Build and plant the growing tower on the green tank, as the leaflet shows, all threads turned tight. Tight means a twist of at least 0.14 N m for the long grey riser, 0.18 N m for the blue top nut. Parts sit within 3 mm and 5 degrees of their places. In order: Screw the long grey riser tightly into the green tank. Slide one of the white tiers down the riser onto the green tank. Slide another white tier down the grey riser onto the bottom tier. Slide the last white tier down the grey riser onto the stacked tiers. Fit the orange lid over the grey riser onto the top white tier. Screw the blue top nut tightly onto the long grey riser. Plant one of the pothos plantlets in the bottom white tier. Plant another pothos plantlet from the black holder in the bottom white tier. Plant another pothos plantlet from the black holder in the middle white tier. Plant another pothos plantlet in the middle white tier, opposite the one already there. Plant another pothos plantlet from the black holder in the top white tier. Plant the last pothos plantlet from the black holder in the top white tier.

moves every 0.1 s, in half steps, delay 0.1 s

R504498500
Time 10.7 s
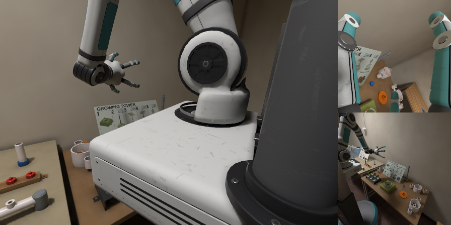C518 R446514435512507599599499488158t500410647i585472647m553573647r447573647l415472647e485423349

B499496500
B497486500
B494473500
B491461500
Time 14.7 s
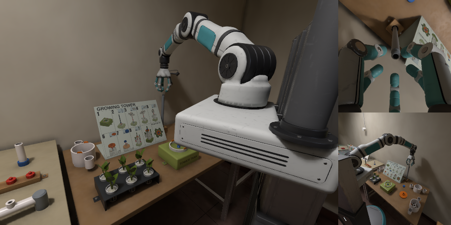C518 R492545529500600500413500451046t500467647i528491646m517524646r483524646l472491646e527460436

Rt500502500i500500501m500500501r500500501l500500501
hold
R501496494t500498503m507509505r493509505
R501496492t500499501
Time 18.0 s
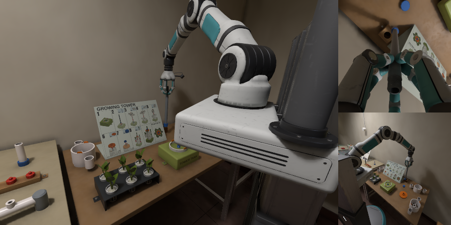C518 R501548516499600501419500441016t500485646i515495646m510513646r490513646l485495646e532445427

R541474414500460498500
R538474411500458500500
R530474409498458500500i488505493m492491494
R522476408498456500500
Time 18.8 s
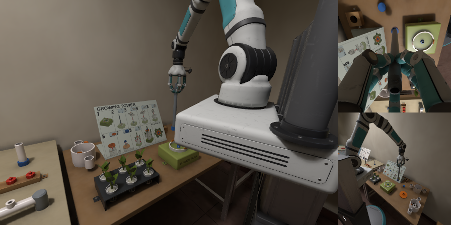C518 R513538478499600500470500405016t500485646i515495646m510513646r490513646l485495646e542420397

R508482404498460500500
R514484405498460500500
R520486406500464500500
R523488412500472500500
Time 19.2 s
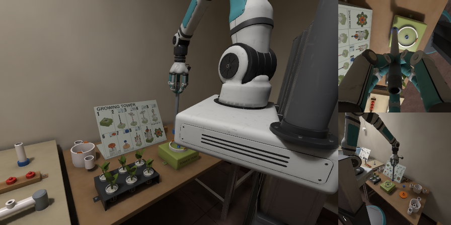C518 R515535457499600500501500400016t500485646i515495646m510513646r490513646l485495646e547414380

R524494428498482500500
R519504450498490500500
R511520475
R505534492
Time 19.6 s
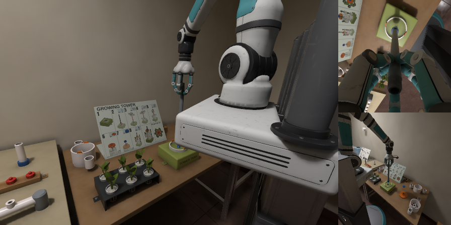C518 R519534442499600500516500401016t500485646i515495646m510513646r490513646l485495646e553412366

R502538502
R500532502
R500518500
Rr508490493l512505493
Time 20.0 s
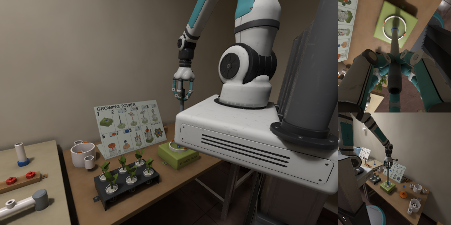C518 R520540441500600500517500401016t500485646i515495646m510513646r490513646l485495646e551412371

hold
hold
hold
hold
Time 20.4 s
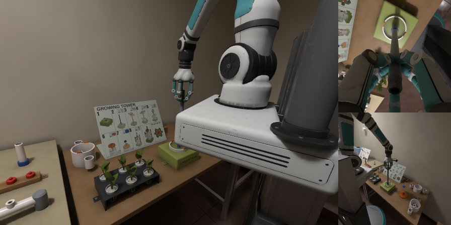C518 R519542441499600500517500401016t500485646i515495646m510513646r490513646l485495646e551412371

R502500502
R502500504
hold
hold
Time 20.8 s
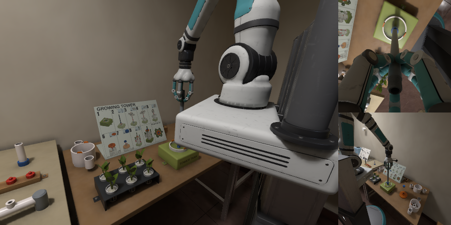C518 R520542441499600500517500401016t500485646i515495646m510513646r490513646l485495646e551412371

R502502500
R502504500
R502508500
R500510502
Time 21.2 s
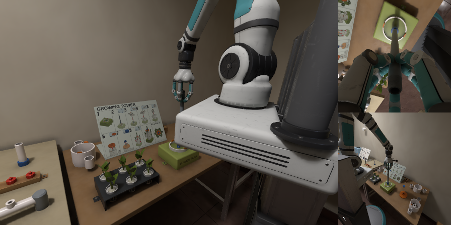C518 R520543441499600500516500401016t500485646i515495646m510513646r490513646l485495646e550412372

R500510502
R500508500
R502506498
R502506500
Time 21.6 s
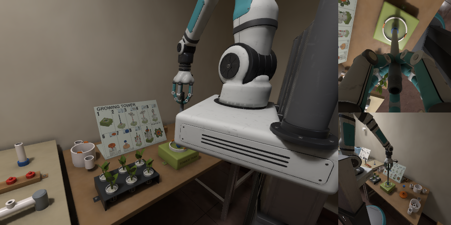C518 R519545442500600500516500401016t500485646i515495646m510513646r490513646l485495646e549413374

hold
hold
R502502498500530500500t500509495i486505492m491489493r510488492l514505492
R502502498500560498500t500510494i485506491m490488491r511487490l516506490
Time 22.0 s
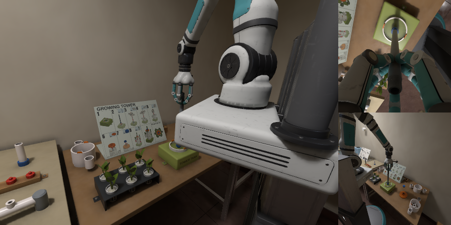C518 R519546442499600500514500401016t500485646i515495646m510513646r491513646l485495646e549413374

R502502500500584498500i484506491m489488491
R502502500500598500500r511486490
R502502500500604500500
R502500500500606500500
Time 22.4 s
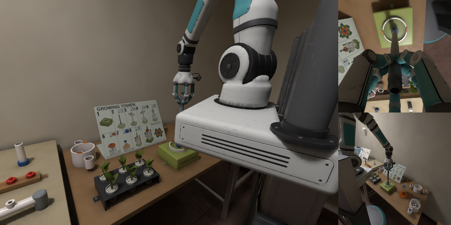C518 R520546442500600500452500412016t500485646i515495646m510513646r491513646l485496646e549413374

R502500500500608500500
R502502500500608500500
R502500500500606500500
R502500500500604500500
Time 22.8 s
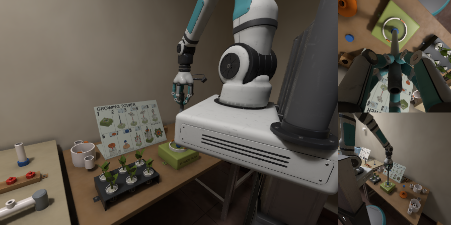C518 R520546442500600500404500473016t500485646i515495646m510513646r491513646l485496646e549413375

R502502500500604500500
R502500500500606500500i484507491r510486491l516505491
R502500500500606500500
R502502500500604500500
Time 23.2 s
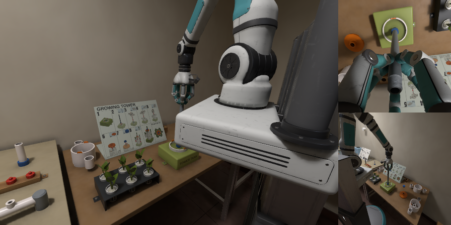C518 R520546441500600500413500549016t500485646i515495647m510513646r491513646l485496646e549413375

R502502500500604500500
R502502502500606500500
R502502502500606500500
R502500500500606500500
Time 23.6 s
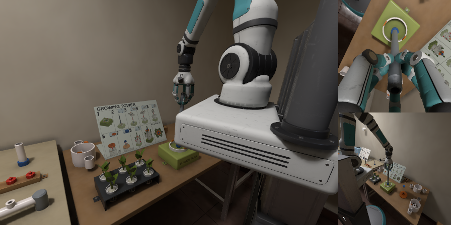C518 R520546441500600500473500596016t500485646i515495647m510513646r491513646l485495646e549413375

R502502500500606500500
R502502502500604500500
R502500502500604500500
R504502500500606500500
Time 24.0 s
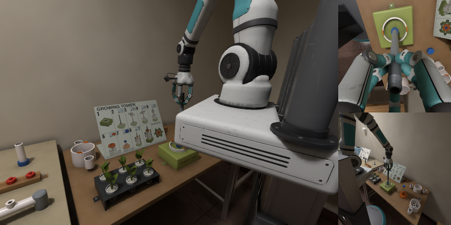C518 R519546441500600500541500591016t500485646i515495647m510513646r491513646l485495646e549413375

R504502500500606500500i484508490m488489491r510486490l516505491
R502500500500604500500
R504502500500604500500
R504502500500606500500
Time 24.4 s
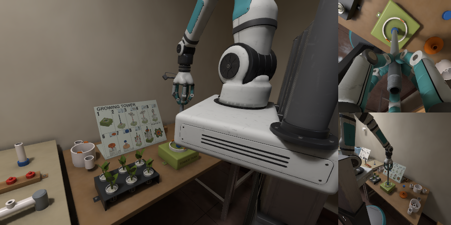C518 R519546441500600500593500536016t500485646i515495647m509513646r491513646l485495646e549413375

R502500500500606500500
R502502500500606500500
R504502500500596500500
R504500500500580500500t500510495i485507490m490489492r510487491l515505491
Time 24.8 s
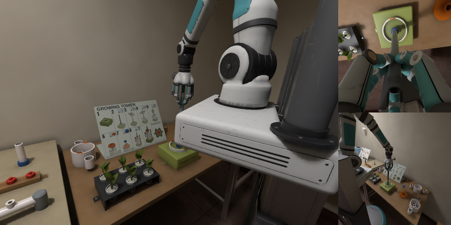C518 R519546442500600500591500459016t500485646i515495647m509513646r491513646l485495646e549413375

R502502500500558500500t500505498i493504496m495495497r505494496l508503496
R502502500500534500500t500500499i500500501m501500500r501500500l501500500
R502500500500516500500t500499500i501500500r500501500l499500500
R502502500500510500500m500501500
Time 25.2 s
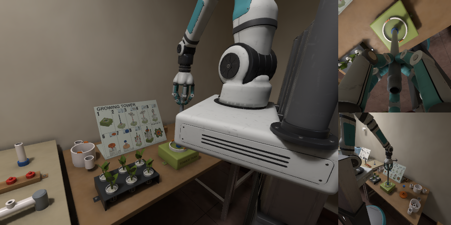C518 R520546442500600500563500422018t500483646i516495647m510514646r490514647l484495647e549413375

R502502500500488500500t500499499i501500499r499500499l499500499
R502500500500456500500i501500499m500502499r499501499l499499499
R502500500500426500500t500496500i503499500m502503500r498502500l497499500
R502500500500406500500t500497500m502502500l497499500
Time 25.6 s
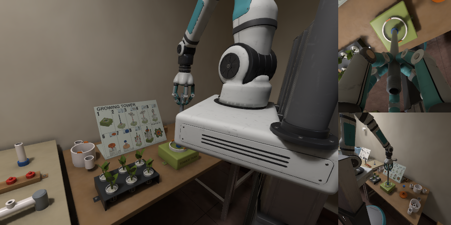C518 R520546442500600500577500436021t500482645i517495646m510515646r489515646l482494647e549413375

R502498500502396500500t500498500m501501500l498500500
R502498500502394500500i502499500
R500498498500394500500t500500501m501501500r500501500l499500500
R500500500498394500500t500499501
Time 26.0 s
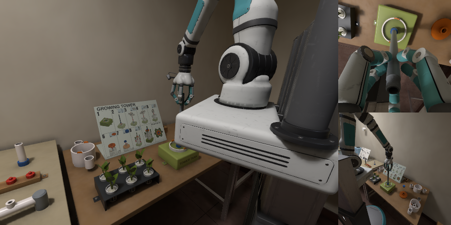C518 R520546442500600500600500507025t500479646i519494647m512516646r488516646l480494647e549413375

R500500500500394500500i501500500m501501501
R502500500500394500500
R502498500500394500500
R502498500500394500500
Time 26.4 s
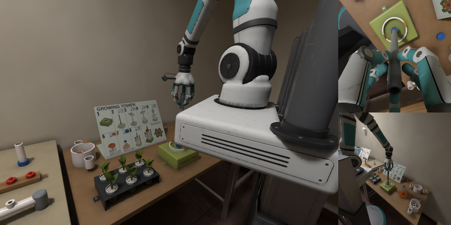C518 R520547442500600500564500577027t500479647i520493647m513518647r488517646l479493647e549413375

R500500500500392500500
R500500500500392500500
R502500500500394500500
R502498500500394500500
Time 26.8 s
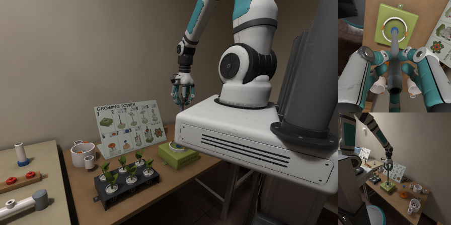C518 R520547442500600500499500600027t500479647i520493647m513518647r488517646l479493647e549413375

R502498500500394500500
R500500500500394500500
R500500500500394500500
R500500500500394500500
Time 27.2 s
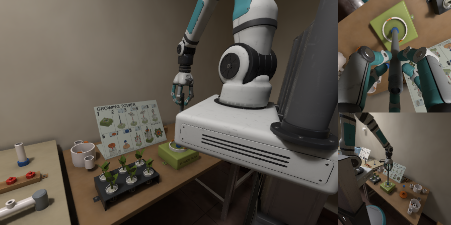C518 R520546442500600500428500570027t500479647i520493647m513518647r488517646l479493647e549413375

R502498500500394500500
R502498498500394500500
R502498498500394500500
R500500500500392500500
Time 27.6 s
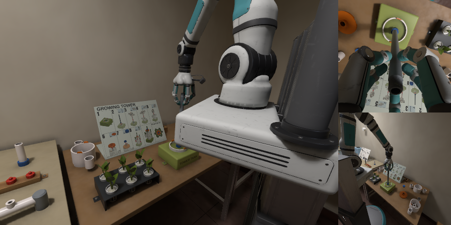C518 R520546442500600500400500498027t500479647i520493647m513518647r488517646l479493647e549413375

R500500500500392500500
R502500500500394500500
R502498500500394500500
R502498500502394500500
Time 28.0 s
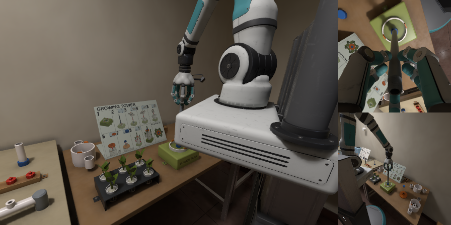C518 R520547442500600500432500427027t500479647i520493647m513518647r488517646l479493647e549413375

R500500500502398500500t500502500i498501500m498498500r501498500l502501500
R500500498500412500500t500505500i495502500m497496500r503496500l505502500
R502500500500432500500m497495500
R502498500500464500500t500505500i495502500m497495500r503496500l505502500
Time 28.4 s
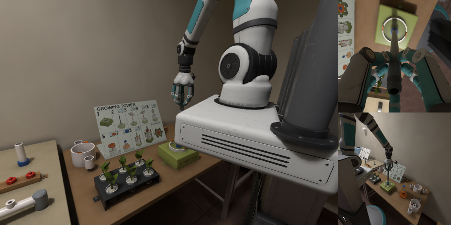C518 R520547441500600500506500400021t500482647i518494647m511515647r489515647l482494647e549413375

Rt500505500i495502500m497495500r500499500l503501500
Rt500500499m500499499r500500499l501500499
R502500500t500504497i494502496m496494495r505494496l507502496
R502500500500508500500t500508495i489503493m492489492r509489493l513504493
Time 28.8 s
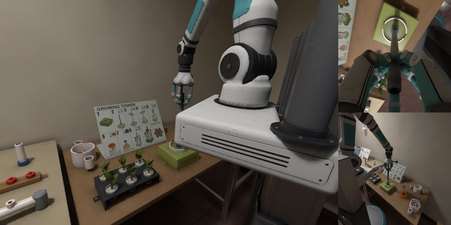C518 R520546442500600500515500401019t500483647i515495648m510514648r489515647l483494648e549413375

R502500500500534500500t500509495i489503492r509489493l514505492
R500498500500562500500t500508496
R502498500500586500500r507490494l513503493
R502498500500600500500i489505494r506489494
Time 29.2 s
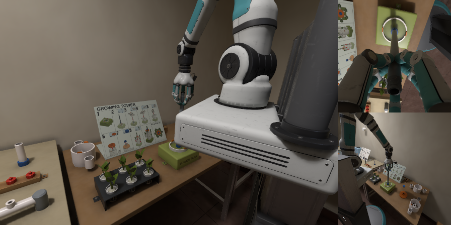C518 R520547442500600500491500400016t500484646i514495646m510512647r491514646l484496647e549413375

R502498500500604500500t500508496i488505493m490490493l513503493
R502498500500604500500t500510495i486506492m489488491r507486492l516503491
R502498500500604500500t500511494i484507490m488487490r508485490l517504490
R502498500500606500500
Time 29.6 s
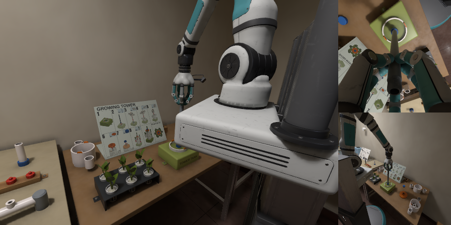C518 R520547441500600500419500442016t500485646i514495646m510512647r491514646l484496646e549413375

R502498500500606500500m488487490
R502498502500604500500r508485491
R502498502500604500500
R502498500500606500500
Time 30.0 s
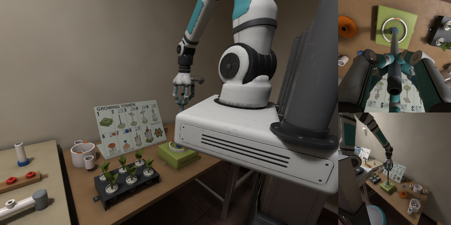C518 R520547441500600500401500516016t500485646i514495646m510512647r491514646l485496646e549413375

R502498502500606500500
R502498502500604500500
R502498502500604500500m487488490r507485491l517503490
R504498500500606500500
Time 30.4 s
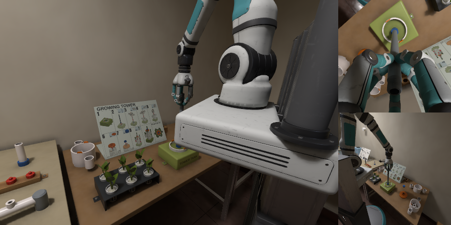C518 R519547441500600500442500581016t500485646i514495646m510512647r491513646l485496646e549413375

R504498500500606500500
R504498502500604500500
R504498500500604500500
R504498500500606500500
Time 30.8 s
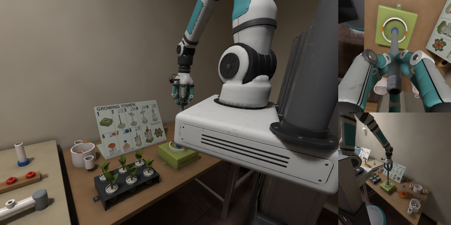C518 R519547441500600500506500600016t500484646i514495646m510512646r491513646l485495646e549413376

R504498500500606500500
R504498500500604500500
R504498500500604500500
R504498500500604500500
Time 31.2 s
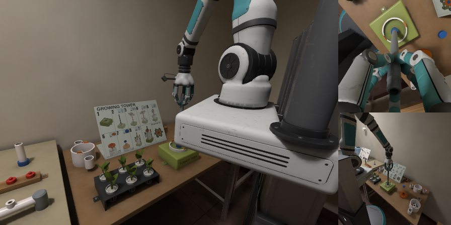C518 R519547442500600500581500558015t500484646i514495646m509512646r491513646l485495646e549413376

R504498500500606500500
R502498500500606500500
R502498498500604500500i485508490r507485491
R502498498500604500500
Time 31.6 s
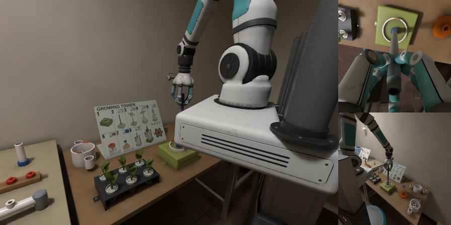C518 R519547442500600500600500493015t500484646i514495646m509512646r490513646l484495646e549413376

R502498500500592500500
R502498500500576500500t500510495i487506492m489490492r507487492l515503492
R502498498500552500500t500504498i494502497m496495497r503495497l506502497
R502498498500530500500t500499500i500499500m501500500r501500500l500501500
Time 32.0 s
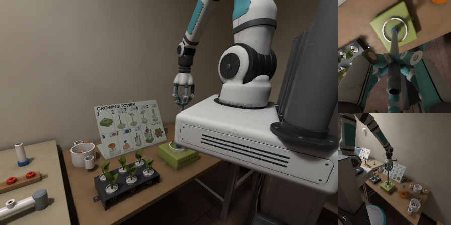C518 R520547442499600500570500428016t500484646i514496646m508513646r489513646l484494647e549413376

R502498500500516498500i501499500r500501500l499500500
R502498500500508498500t500499500m501501500
R500500500500482500500i501500499r499500499l500500499
R502500500500450500500t500498499i502500499m501502499r499501499l499499499
